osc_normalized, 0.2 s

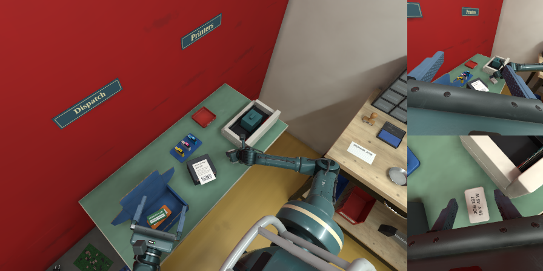R 453 -445 61, 51 -29 -81, -47 -88 2, 68. L 400 26 448, 52 -85 -7, -85 -51 -14, 110. Base. Camera 192 82 1141, 35 -39 -85, -73 -68 0

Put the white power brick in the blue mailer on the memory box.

[0.030, -0.004, -0.088, 0.000, 0.000, 0.000, -0.24, 0.000, 0.000, 0.000, 0.000, 0.000, 0.000, -1.00, 0.000, 0.000, 0.000]
